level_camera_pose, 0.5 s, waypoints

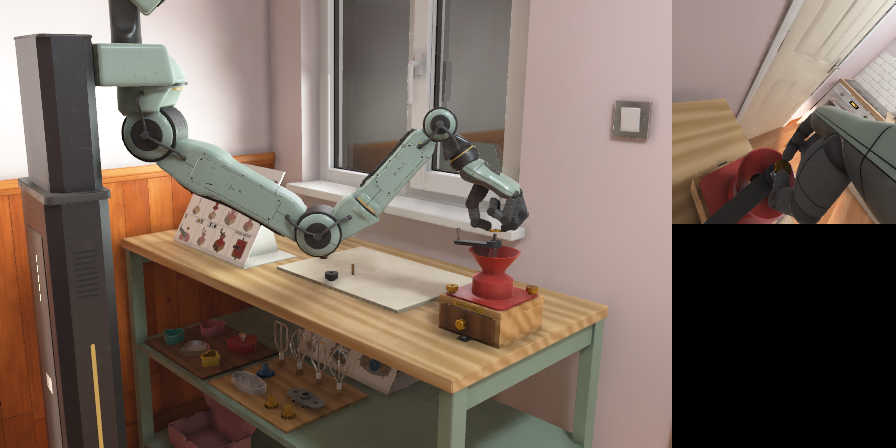R 344 352 1414, 2 100 4, 95 -1 -31, 9, tips 22 36 129, 24 73 131, 8 54 76, -14 51 67. Base. Camera 573, 0 23 97, 100 0 0
R586588604502600504595499469009t500500500i500500500m500500500r500500500 B500500500

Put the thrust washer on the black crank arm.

R586590603499598518595507469000t500508497i502490495m500500501r500500501
